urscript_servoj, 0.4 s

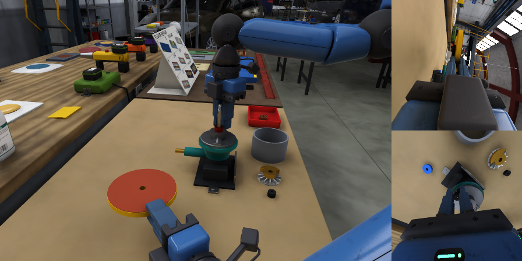R joints -15 15 81 0 -96 -50, 515 -97 121, 0 0 -100, -91 42 0, 17. L joints 29 9 39 107 -72 -45, 523 230 95, 80 -59 0, 0 0 100, 10. Torso joints 845. Base. Camera 336 523 416, 34 -83 -44, -92 -38 1
servoj([-0.2652, 0.2650, 1.4104, 0.0010, -1.6742, -0.8736]) # right
rq_move(208) # right
servoj([0.5084, 0.1522, 0.6799, 1.8699, -1.2613, -0.7856]) # left
rq_move(227) # left
set_torso([0.845])
set_base([0.000, 0.000, 0.0000])

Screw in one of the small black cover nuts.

servoj([-0.2630, 0.2718, 1.4014, 0.0005, -1.6714, -1.1060]) # right
rq_move(167) # right
servoj([0.5083, 0.1544, 0.6748, 1.8727, -1.2639, -0.7889]) # left
rq_move(255) # left
set_base([0.000, 0.000, -0.0003])
